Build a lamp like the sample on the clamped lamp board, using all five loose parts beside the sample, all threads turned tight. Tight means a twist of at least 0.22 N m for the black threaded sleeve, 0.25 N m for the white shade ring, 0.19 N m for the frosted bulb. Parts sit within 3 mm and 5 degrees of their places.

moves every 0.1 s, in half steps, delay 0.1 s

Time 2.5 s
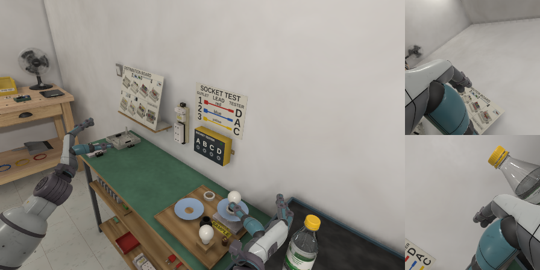C527 R546622375487501599599491513119t521486652i530630654m506630655e505682221 L403606446566487574571541443119t521513652i530370654m506370654e337681305

hold
B500501500
B501503499
B501506498
B502510498
B503513497
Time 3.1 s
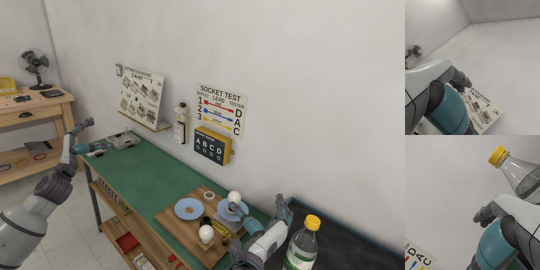C527 R546622375487501599599491513119t521486652i530630654m506630655e504682222 L403606447567487573571541443119t521513652i530370654m506370654e337681306

B503516497
B504519496
B505522495
B505524494
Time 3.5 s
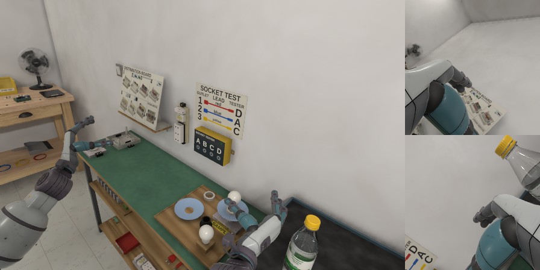C527 R543622379488501599599491512119t521486652i530630654m506630655e499682226 L400606452567487573571541442119t521513652i530370654m506370654e333681312

B505527494
B506529493
B507531493
B507533492
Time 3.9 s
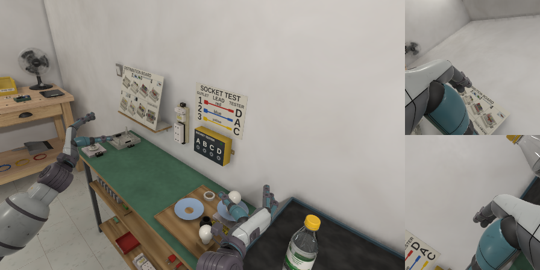C527 R538622386490501599599491510119t521486652i530630654m506630655e492682234 L397606462569487572570541441119t521513652i530370654m506370654e327681323

B507535492
B507536492
B508537492
B508538491
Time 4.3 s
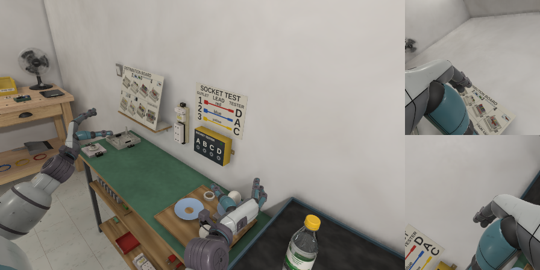C527 R532622395492501600599491508119t521486652i530630654m506630655e482682244 L392606474570487570568541439119t521513652i530370654m506370654e319681337

B508539490
B509540490
B509540491
B508540491
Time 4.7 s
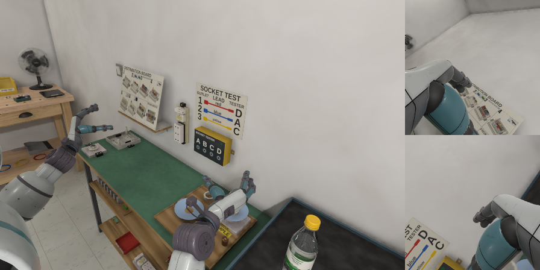C527 R525622406495501600599491505119t521486652i530630654m506630655e471682256 L388606489572487568566541438119t521513652i530370654m506370654e311681354

B508540491
B508539491
B508538491
B508537492
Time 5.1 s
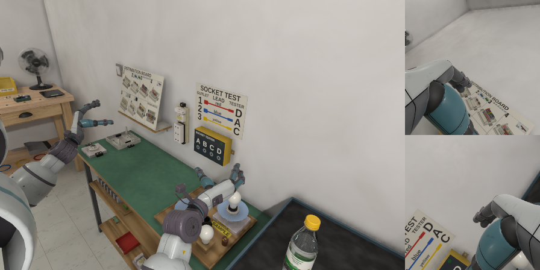C527 R518622417498501600600491502119t521486652i530630654m506630655e460682268 L384606503574487566565541436119t521513652i530370654m506370654e303681370

B508536492
B507534492
B506532492
B506530493
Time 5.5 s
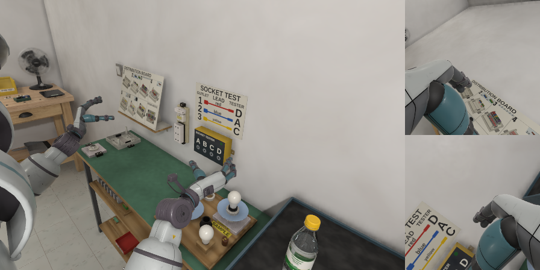C527 R514622426500501600600491500119t521486652i530630654m506630655e451682280 L381606515575487564563541434119t521513652i530370654m506370654e296681386

B506528494
B506525494
B505523495
B504520495
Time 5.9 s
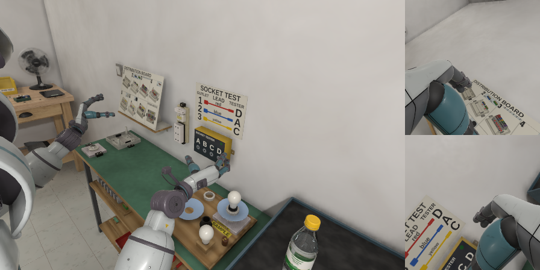C527 R509622435502501600600491498119t521486652i530630654m506630655e444682289 L378606527577487563562541433119t521513652i530370654m506370654e291681398

B503518496
B503515497
B502511498
B502508498
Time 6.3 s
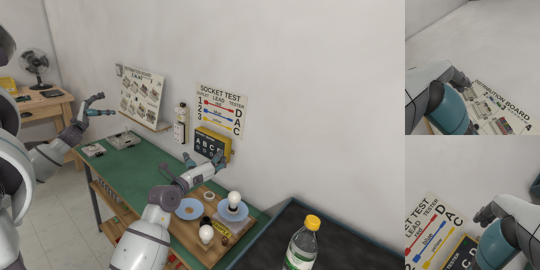C527 R506622440503501600599491497119t521486652i530630654m506630655e439682295 L376606534578487562561541432119t521513652i530370654m506370654e288681406

B501505498
hold
hold
hold
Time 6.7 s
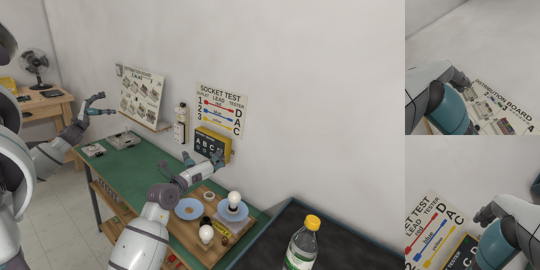C527 R505622442504501600599491496119t521486652i530630654m506630655e438682297 L376606536578487561561541432119t521513652i530370654m506370654e287681408

hold
Li501500500m501500500
Li503500500m502500500
Lm503500500
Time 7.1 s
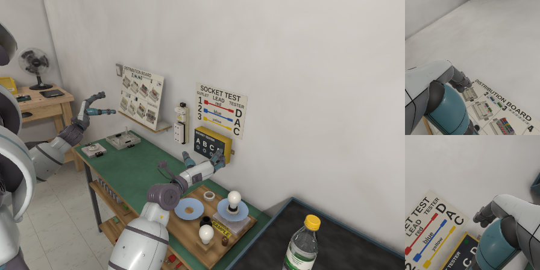C527 R505622441504501600599491496119t521486652i530630654m506630655e438682297 L376606536578487561561541432119t521514652i530370654m506370654e287681408

Li503499500
hold
hold
hold
R501498499 L501500499i500503501
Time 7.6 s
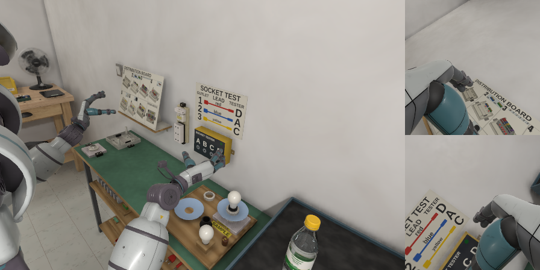C527 R505622441504501600599491496119t521486652i530630654m506630655e438682297 L376606536578487561561541432119t521514652i534370654m509370654e287681408

R507486490493502496500t500503501i500497501m500496500 L516500488503500508500t500497501i500506501m500504500
R515470478485506492500t500507501i500493501m500493500 L534502477508498515500t500493501i500509501m500507500
R527450465478508488500t500510501i500490501m500490500 L559504468511498524500t500490501i500510500m500510500e502500510
R538440456474510484500t500511500i500490500m500489500 L580506459513500531500t500489501i500510500m500511500e494496527
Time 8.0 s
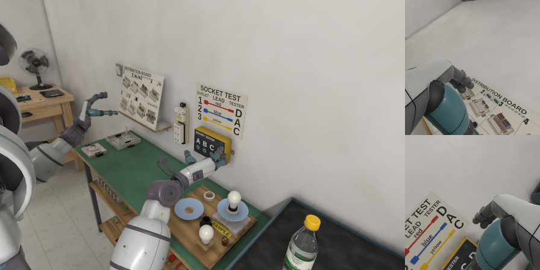C527 R507618438507508599599487494112t521491653i530624655m506625654e442680295 L381607533578490562558548434112t521509653i534378655m509375654e288681408

R546432453471512482500t500510500i500490500m500489500 L592506459514500535500t500490500i500510500m500511500e491492543
R547432454468512482500t500510500i500490500m500489500 L594508462514502535500t500489500i500511500m500511500e493490556
R549426455467510480500t500511500i500489500m500489500 L597508462516504536500t500489500i500511500m500511500e493486567
R550430457465510482500t500511500i500490500m500489500 L597510462516506536500t500489500i500511500m500511500e492484577
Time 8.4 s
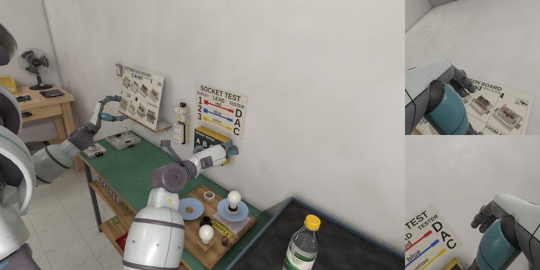C527 R518604428518527595595472490086t521504653i530611655m506611654e463667288 L401609524579504561543568440085t522495653i534392655m509389654e288681416

R550430457468512482500t500512500i500490500m500489500 L599510460516506536500t500489500i500511500m500511500e494478587
R549432455468512482500t500511500i500489500m500489500 L596512460514508535500t500490500i500511500m500511500e496474594
R546432453468510482500t500510500i500489500m500489500 L594512459514510535500t500491500i500505500m500511500e500470598
R542434451468510482500t500509500i500489500m500489500 L591514456514510535500t500491500i500505500m500505500e506468600
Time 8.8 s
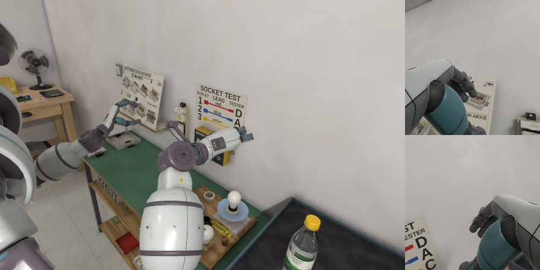C527 R528592419529544585590458491062t521517653i530599655m506599655e483648282 L419611517578515560525581447061t522484653i534404655m509401655e288677432

R539434449467510480500t500509500i500489500m500489500 L588512453516512536500t500498500i500504500m500505500
R534436445467510480500t500509500i500489500m500489500 L584514452514514538500t500497500
R528436442468510482500t500509500i500494500m500495500e536408460 L580514448514514535500t500500499i500501500m500501500e524460595
R523438439468510482500t500504500i500498500e528410458 L578516444513516533500t500495499i500503499m500502499e531460591
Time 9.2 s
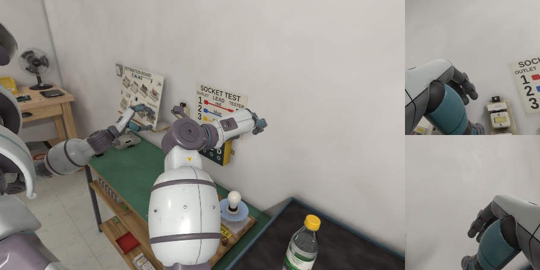C527 R538577406544559568582442497035t521529653i530584655m506584655e495629275 L441615506576531557495590458048t522477653i534409655m509409654e292671452

R518440435468510482500t500502499i500496499m500498499e519414455 L575516441513516533500t500498500i500500499m500501500e537458587
R517442434468510482500t500499500i500498500m500498500e511418453 L571516440512518535500t500498500i500501500
R517446431468510482500t500503500i500498500m500497500e502420448 L568516437512520535500t500500501i500498501
R517450428468510482500t500502500i500499500m500501500 L565518435513520533500
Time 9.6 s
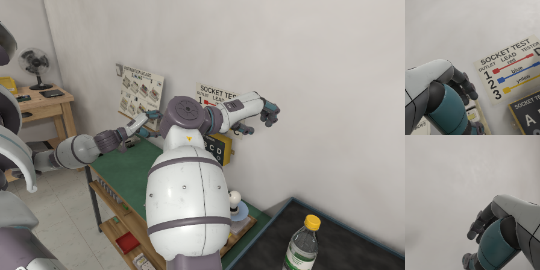C527 R543565391557566549573432506029t521532653i530581655m506582654e499610265 L457619493573544553469590469044t522475653i534410654m509410654e301664469

R519456428468510482500t500506499i500496499m500499499 L562518432511520532500
R522464431469508483500t500501500i500500499m500499500 L559520429510522534500
R524482444477506487500t500501500i500499500m500499500 L558520428509524532500e565462556
R521498459484504491500t500503500i500498500m500499500 L555520428510524531500e569462552
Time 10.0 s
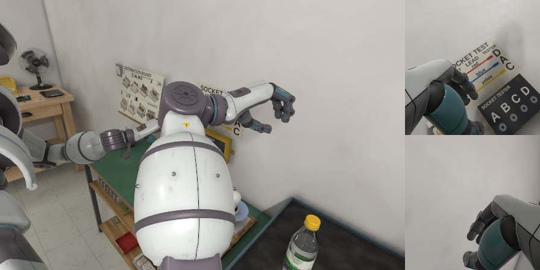C527 R548556376569566530564425518024t522535653i530579654m506581654e496595253 L470624478568556548445582483045t522475654i534409655m509410654e314657481

R513502480491502495500t501508498i500495499m500498499 L553522427510526531500e572464546
Rt500499500i500501500m500500501 L552524425508526529500e575464539
Ri500504501m500501501 L552524425506526529500
L550524424506528529500
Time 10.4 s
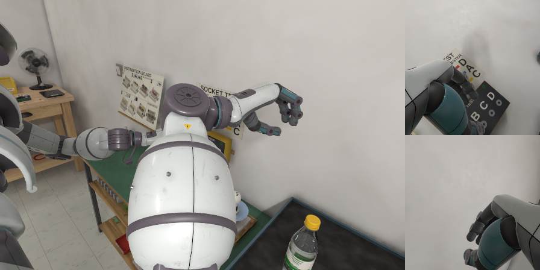C527 R550556372571565525562424521019t522539652i530577654m506580654e493589246 L481629462562566541427568500045t522475654i534409655m509410654e329651490

Rt500498501 L549526423507530528500
R499500499500500500500 L549528423505530527500
L550528424505530527500e587460517
L550528424503532527500e589456516
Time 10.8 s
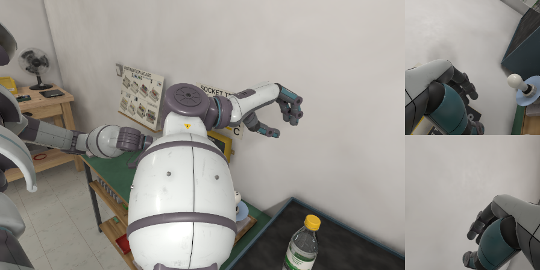C527 R550556371572565525562424521025t522535653i530580655m506581655e493589247 L491636445556576534417552520045t522475654i534409655m509410654e347645494

L552530425503532527500e587458509
L550534427503532524500e585462502
Re498494496 L552534428501532523500e583460498
L551538430500534524500e582462493
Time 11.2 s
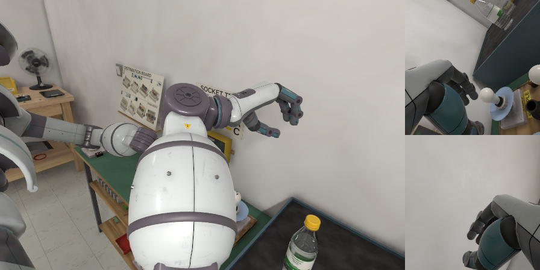C527 R550556372571566525562424521025t522535653i530580655m506581655e493589247 L502643430548584526416535541045t522475654i534409655m509410654e365637496

R500498500 L554536432501534523500e582460488
L555542434500534521500e580462484
L555544437498534520500
L555550439497534519500
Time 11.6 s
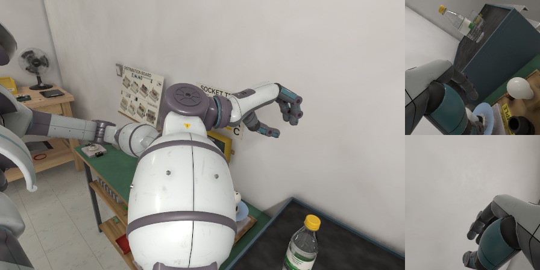C527 R550556372572565525562424521025t522535653i530580655m506581655e493589247 L513652415538591517424521561045t522475654i534409655m509410654e383629494

L554552444497536519500
L553556448495536517500
L550562454495534517500
L545564460495532514500
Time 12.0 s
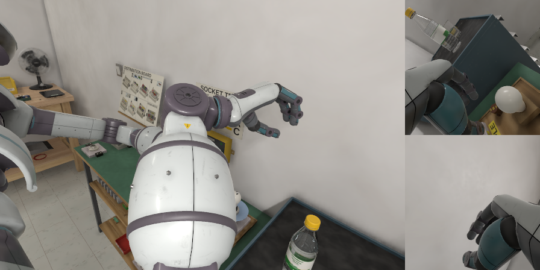C527 R550556372571566525562424521025t522535653i530580655m506581655e493589247 L523665403529595507440513579045t522475654i534409655m509410654e399622487

L534554472495526512500
L522542482496520507500
L509524490497510503500
hold
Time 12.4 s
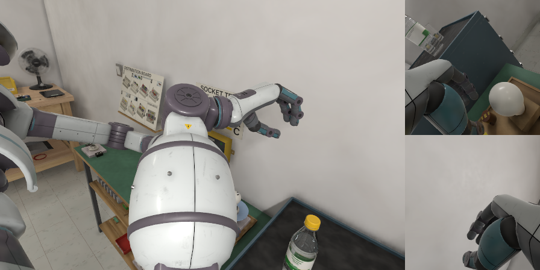C527 R550556371571566525562424521025t522535653i530580655m506581655e493589247 L529676397522598500454511588045t522475654i534409655m509410654e410623477

L499500501500500500500
hold
hold
hold
hold
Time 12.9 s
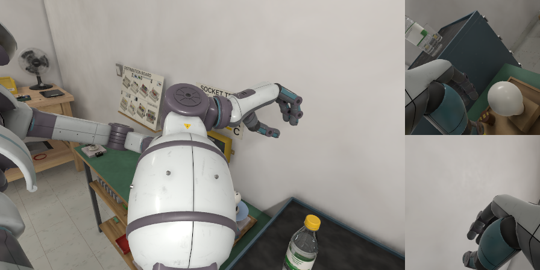C527 R550556372571565525562424521025t522535653i530580655m506581655e493589246 L529676397522598499455511588045t522475654i534409655m509410654e410624476

L503506500500500506500t500495500i500505500m500503500
L506514500501500514500t500494500i500506500m500505500
L508524497501500523500i500506500
L510530495501500528500t500496499i500502499m500501500
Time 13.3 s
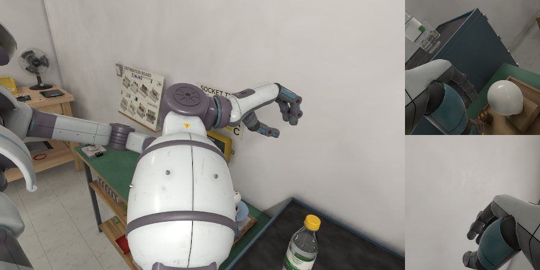C527 R550556372571565525562424521025t522535653i530580655m506581655e493589246 L530678397515599500454507588036t522470654i534414655m509413654e412623474

L508534497501500523500t500499500i500501500m500501500
L506530497501500514500
L501520499
hold
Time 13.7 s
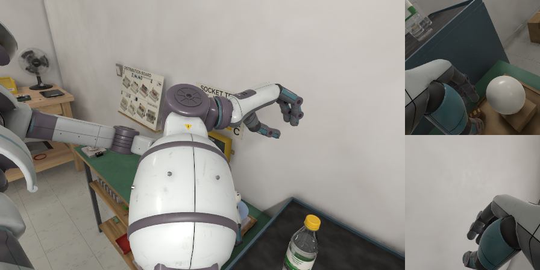C527 R550556371571566525562424521025t522535653i530580655m506581655e493589246 L531685396500600500454501589033t522468654i534415655m509415654e419623467

L499500501
Lt500497500i500503500m500501500
Lt500494500i500506500m500505500
Li500506500
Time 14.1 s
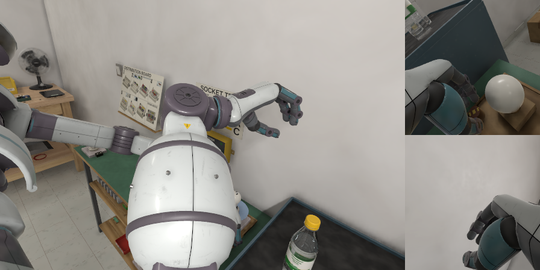C527 R550556372571565525562424521025t522535653i530580655m506581655e493589246 L530685397501600500454501589031t522467654i534417655m509416654e419623466

Lt500494500i500507500m500505500
Lt500495500i500507500m500505500
Lt500499499i500502499m500505500
Lm500505500
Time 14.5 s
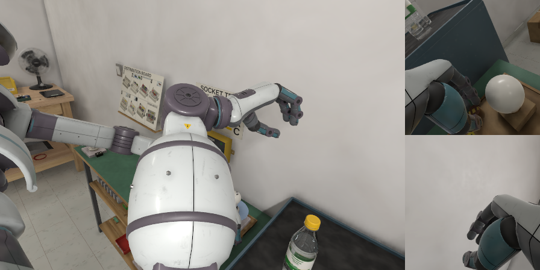C527 R550556372571565525562424521025t522535653i530580655m506581655e493589246 L530685397501600500453501589019t522462654i534423656m509422654e419623466

Lm500505500
Lt500494499i499504499m500500499
Lt500490498i499506499m500500498
hold
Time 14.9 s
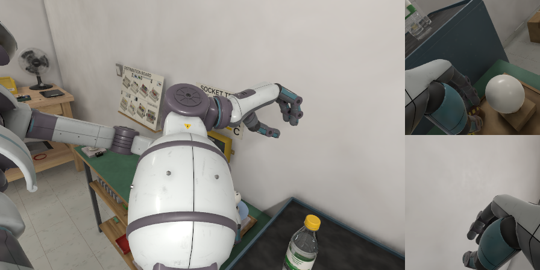C527 R550556372571565525562424521025t522535653i530580655m506581655e493589246 L530685397501600500453501589019t522463653i534424654m509424654e419623466

Lm500502499
hold
hold
L500480500
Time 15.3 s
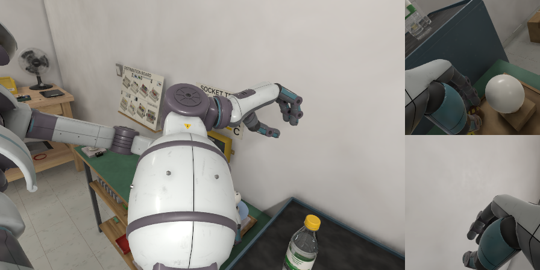C527 R550556372571565525562424521025t522535653i530580655m506581655e493589246 L530685397501600500453501589018t521462653i534424655m509423654e419623466

L499458501501496496500e497480521
L492438506501492484500e475478548
L481428512499488475500e451486566
L466420523497484468500e431492578
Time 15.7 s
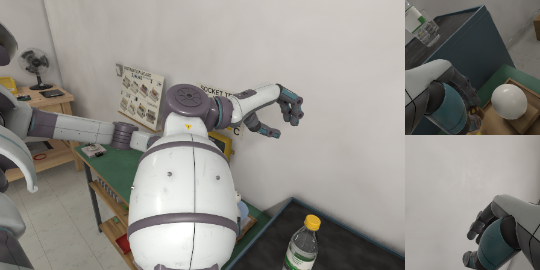C527 R550556371571566525562424521025t522535653i530580655m506581655e493589246 L530676397508600501450503587018t521462653i534424655m509423654e417620471

L453418533497482468500t502491498i499506499m500504499
L438426544497482468500t502490498
L432432551499482469500i499507498
L426442560499480472500
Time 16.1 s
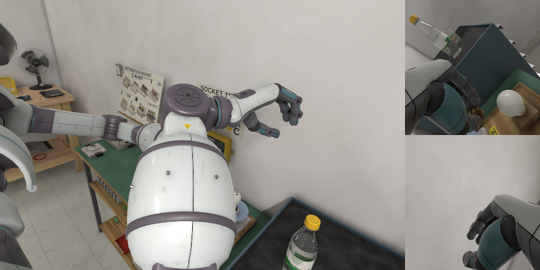C527 R550556372571565525562424521025t522535653i530580655m506581655e493588246 L520659405532595503441518579017t521461653i534424655m509424654e400619488

L424450563499480475500
L422456567499480477500t502489497i499506498
L423460570499480480500
L424468574499480486500
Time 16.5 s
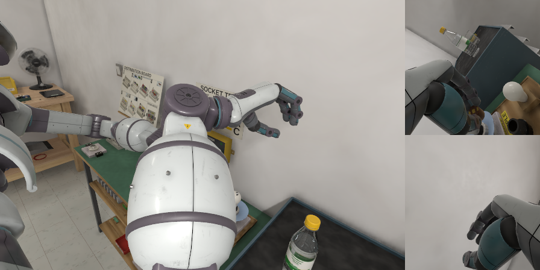C527 R550556372571565525562424521025t522535653i530580655m506581655e493588246 L504647419548587508435530569017t521461653i534424655m509424654e375624500

L426472576501480490500
L426476578501480493500e395492529
L427478580498480496500
L430480583499480499500
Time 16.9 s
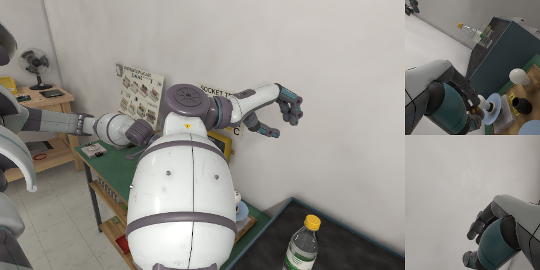C527 R550556372571565525562424521025t522535653i530580655m506581655e493588246 L488640435553583515428535559017t521461653i534424655m509424654e352625506

L430484583499480501500
L430486585499480504500
L432486587497480506500
L433486585497480506500
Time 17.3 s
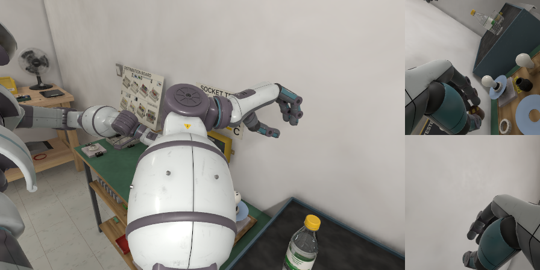C527 R550556372571565525562424521025t522535653i530580655m506581655e493588246 L473636453550584521420536548017t521461653i534424655m509424654e330620511

L433490585499480504500e406450509
L433492585499480504500
L432492587499480504500
L430496583500480503500
